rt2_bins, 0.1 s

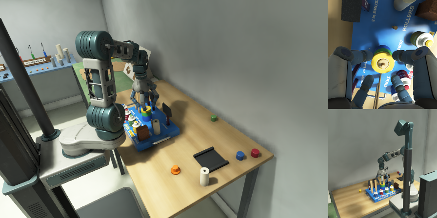R 429 98 142, 0 1 -100, -86 50 0, 62, tips 0 -40 157, 41 0 157, 0 41 158, -40 0 158. Base. Camera 132 -776 676, 35 77 -53, 88 -46 -8

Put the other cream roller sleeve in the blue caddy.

0 129 121 142 128 128 121 172 128 129 128 128 128 128 128 127 128 128 128 128 128 128 128
